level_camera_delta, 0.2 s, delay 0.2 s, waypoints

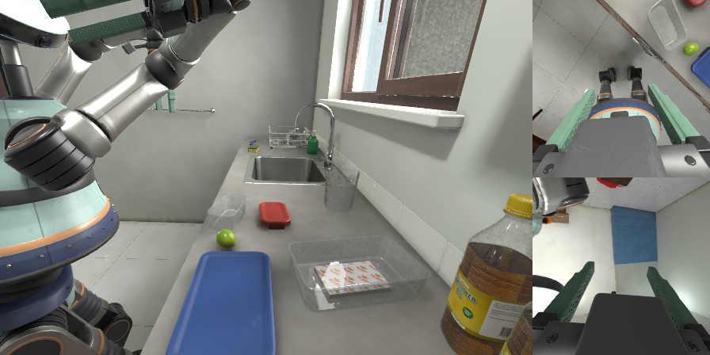R -245 -74 351, -84 35 -42, 39 -15 -91, 80. L -304 53 776, 0 100 0, 71 0 -71, 80. Camera 404, 1 33 95, 100 -3 0

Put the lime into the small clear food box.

R475485544494517507500 L500500500
